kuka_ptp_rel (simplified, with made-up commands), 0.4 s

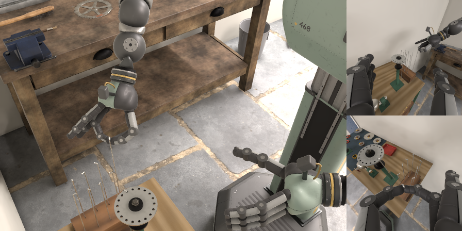R joints 113 41 -128 102 -22 -4 -158, 686 -113 1112, 55 46 -70, 64 -77 -1, 0, tips 0 -9 129, 23 91 138, 0 5 131, -23 91 138. L joints -47 106 18 130 19 -3 172, 554 175 1193, 68 -70 -20, -71 -70 3, 126, tips 0 76 145, 23 -74 147, 0 -74 147, -23 -74 147. Torso joints 833. Base. Camera 867 410 1761, -40 -57 -72, -83 56 1

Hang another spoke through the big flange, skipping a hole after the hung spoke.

R: PTP_REL {A1 7.54, A2 0.24, A3 1.64, A4 0.87, A5 -5.57, A6 4.91, A7 4.01}
R: SET_index({index_x 0.0, index_y -7.4, index_z 4.3})
R: SET_ring({ring_x 0.0, ring_y -7.4, ring_z 4.3})
L: PTP_REL {A1 -0.24, A2 0.07, A3 0.01, A4 -0.08, A5 0.20, A6 0.03, A7 -0.10}
SET_torso({t1 1.0})
